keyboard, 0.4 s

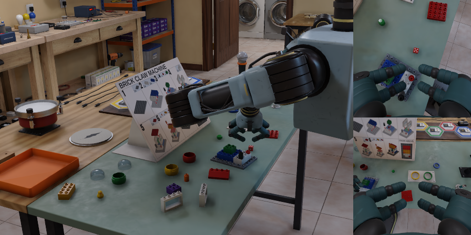R 353 410 1607, -63 72 29, 41 0 91, 20, tips 19 -18 109, 19 18 109, -19 18 109, -19 -18 109. L 221 597 1389, 6 89 45, 99 0 -12, 20, tips 19 18 109, 19 -18 109, -19 -18 109, -19 18 109. Base. Camera 669, -1 35 94, 100 4 0

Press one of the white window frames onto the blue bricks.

L> r3 x1
